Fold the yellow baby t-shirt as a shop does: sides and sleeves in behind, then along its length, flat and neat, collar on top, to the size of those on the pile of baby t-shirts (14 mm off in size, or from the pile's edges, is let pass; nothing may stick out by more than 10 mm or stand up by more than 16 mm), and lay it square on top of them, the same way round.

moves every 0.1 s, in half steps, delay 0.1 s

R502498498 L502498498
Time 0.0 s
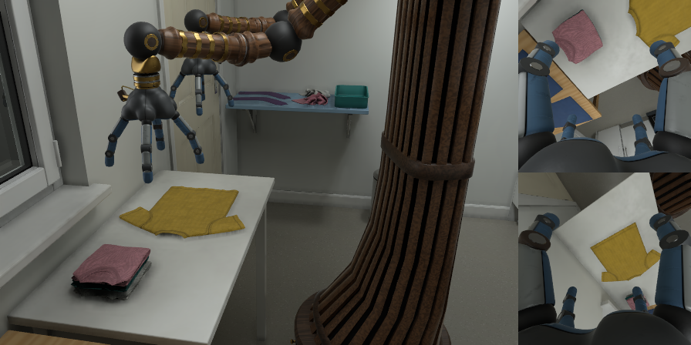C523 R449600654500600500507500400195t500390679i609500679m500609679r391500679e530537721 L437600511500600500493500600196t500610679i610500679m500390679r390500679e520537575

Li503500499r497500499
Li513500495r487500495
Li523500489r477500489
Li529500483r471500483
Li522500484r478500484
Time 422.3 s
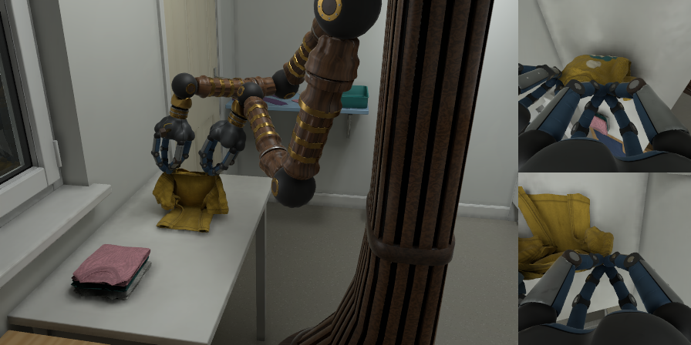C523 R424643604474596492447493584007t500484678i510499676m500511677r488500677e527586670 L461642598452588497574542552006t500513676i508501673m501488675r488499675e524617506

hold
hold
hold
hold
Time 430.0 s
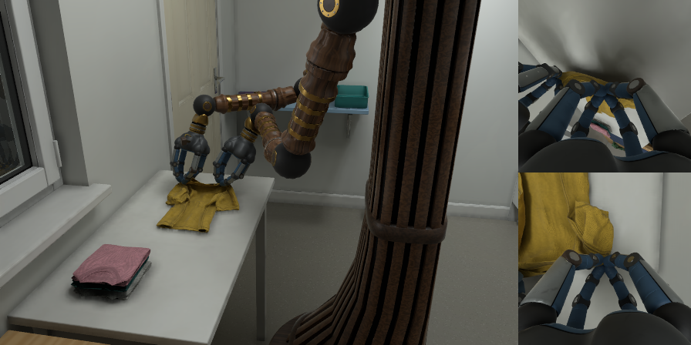C523 R431667637470591472447508584007t500484678i510499676m500511677r488500677e550597691 L468667630448583480572555542006t500513676i508501673m501488675r488499675e525613542

R495500466e484502490 L495500466 B500484500
R496500464e484502490 L496498464 B500484500
R497498466e484504488 L495498466 B500484500
R495498466e484506488 L495500466 B500484500
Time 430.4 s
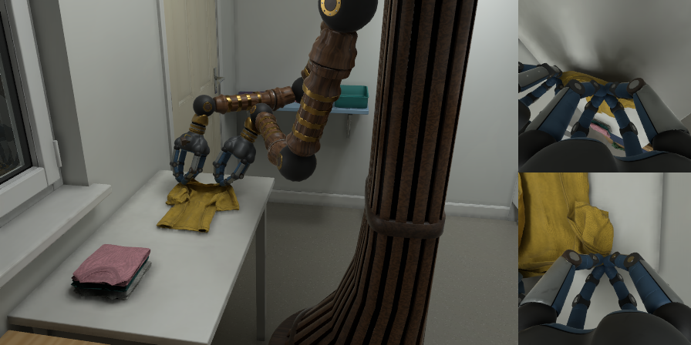C523 R431668636470591472447508584007t500484678i510499676m500511677r488500677e548597695 L468667630448583480572555542006t500513676i508501673m501488675r488499675e529615543

R495498464e484506486 L495498464 B499483500
R495498464e484504486 L496498462 B499483500
R495496464e484504486 L495498464 B500483500
R495498466e484504486 L496500464 B500483499
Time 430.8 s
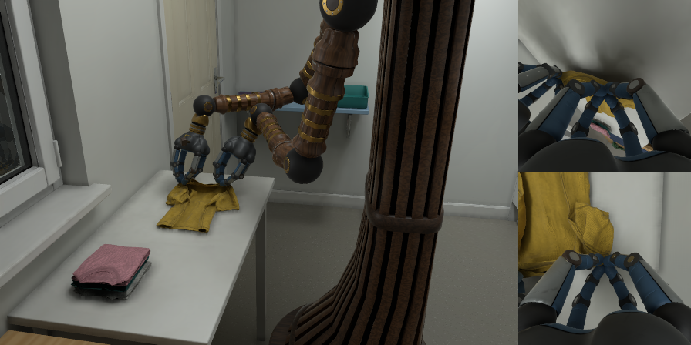C523 R431667636470591472447508584007t500484678i510499676m500511677r488500677e547599699 L468667629448583480572555542006t500513676i508501673m501488675r488499675e534618544

R494500462e483504484 L494500462 B500483499
R494498462e483504484 L494498464 B500483500
R496498462e483504484 L494498464 B500482500
R496498464e483504484 L494498462 B500482500
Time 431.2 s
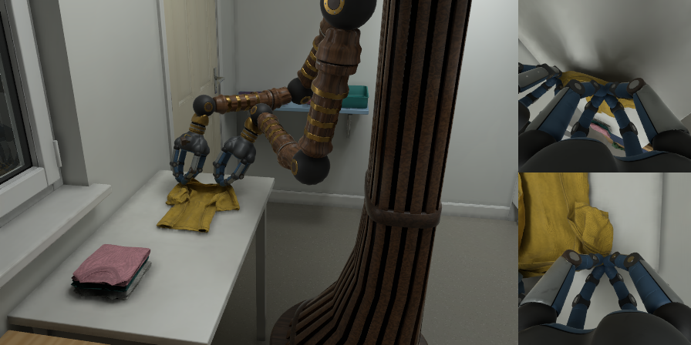C523 R431668636470591472447508584007t500484678i510499676m500511677r488500677e544600703 L468667629448583480572555542006t500513676i508501673m501488675r488499675e539619546

R494498464e481504485 L496498464 B500482500
R494498464e481504485 L494500464 B500483500
R494498462e481504485 L494500462 B499483500
R494498462e481502483 L494498462 B500483500
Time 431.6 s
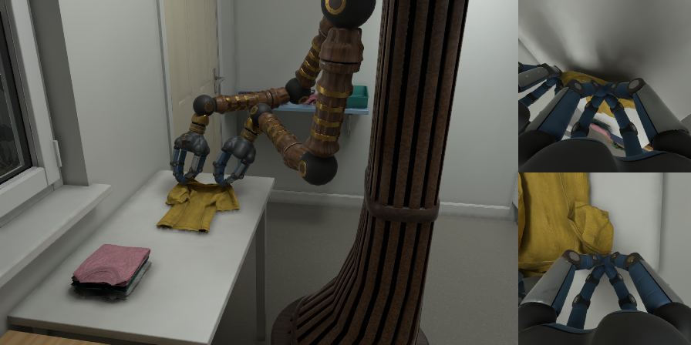C523 R431668636470591472447508584007t500484678i510499676m500511677r488500677e542601708 L467667630448583480572555542006t500513676i508501673m501488675r488499675e545621548

R496498462e483502482 L496498462 B500482500
R494498464e483502482 L494500464 B500483500
R495498466e481502485 L495500466 B499483500
R496498464500500502500e481502485 L496498464 B500483500
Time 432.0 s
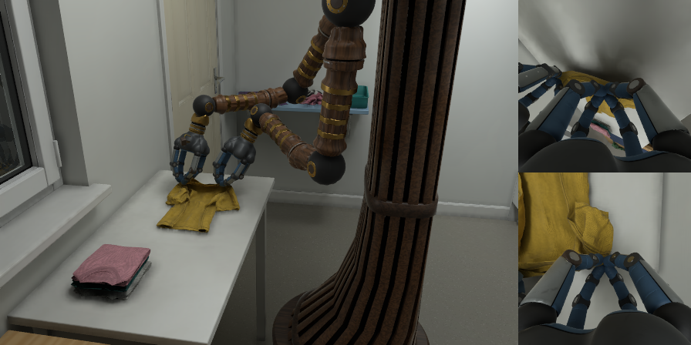C523 R431668636470591472447508584007t500484678i510499676m500511677r488500677e540601711 L468667629448583480572555542006t500513676i508501673m501488675r488499675e551622551

R496498464e481500483 L494498464 B500483500
R494498464 L495498466 B500483500
R494498464 L495498466 B500484500
R495498468 L497500466 B500484500
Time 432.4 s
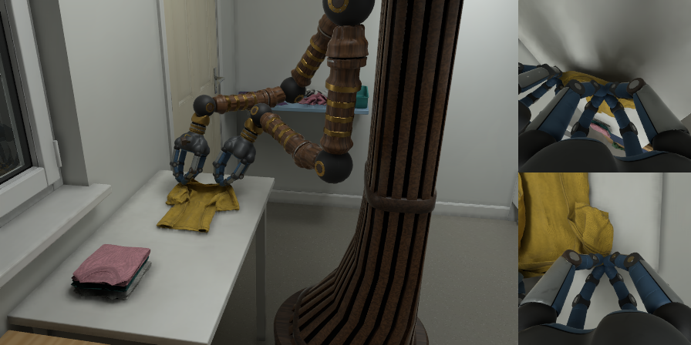C523 R431667636470591472447508584007t500484678i510499676m500511677r488500677e538601715 L468667629448583480572555542006t500513676i508501673m501488675r488499675e557622555

R495498468 L495500466 B500484499
R495498466 L495498466 B500484499
R495498468 L497498468 B500485500
R497498468e480496487 L495498468 B499485500
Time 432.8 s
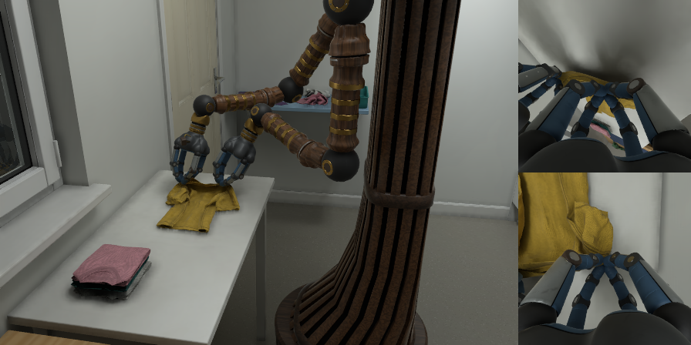C523 R431667636470591472447508584007t500484678i510499676m500511677r488500677e536602718 L467667629448583480572555542006t500513676i508501673m501488675r488499675e562622558

R497498470e480494489 L495498468 B499486500
R496498472e482496487 L497498470 B500486500
R495498470e481498485 L498500472 B500486500
R496500472 L496500472 B500486500
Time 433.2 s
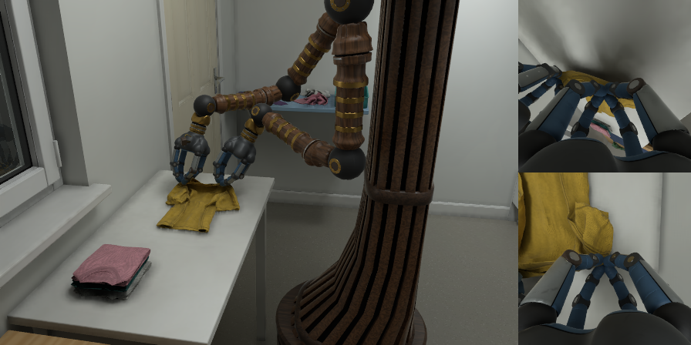C523 R431667636470591472447508584007t500484678i510499676m500511677r488500677e533601721 L468667629448583480572555542006t500513676i508501673m501488675r488499675e567622561

R498498474 L496498474 B500487500
R498498474 L498498474 B500488500
R496498476 L498500474 B500488500
R498498476 L496500474 B500489500
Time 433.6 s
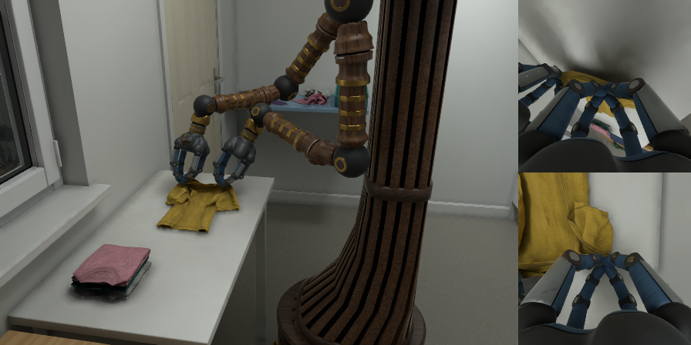C523 R431668636470591472447508584007t500484678i510499676m500511677r488500677e531601723 L468667629448583480572555542006t500513676i508501673m501488675r488499675e572622565

R498498476 L496498476 B500489500
R498498476 L499498478 B500489500
R497498480e484492490 L499500480 B500490500
R497498482e485492492 L497500482 B500491500
